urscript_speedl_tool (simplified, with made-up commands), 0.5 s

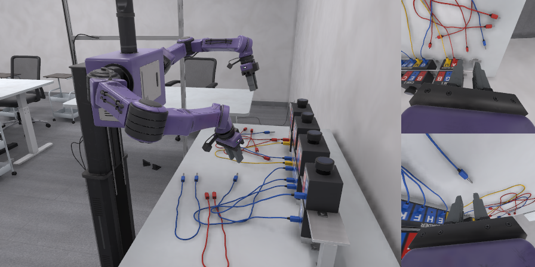R 126 499 1020, 34 89 31, -68 0 73, 26. L 254 333 1445, 26 96 -13, 44 0 90, 26. Base. Camera 1446, -1 37 93, 100 1 0

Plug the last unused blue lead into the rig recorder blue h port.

right: speedl(in_tool([0.148, 0.165, -0.049, -0.53, 0.00, -0.98]), a=5)
right: rq_move(185)
left: speedl(in_tool([0.000, 0.000, 0.000, 0.00, 0.00, 0.00]), a=5)
left: rq_move(185)
set_base([0.000, 0.000, 0.000])
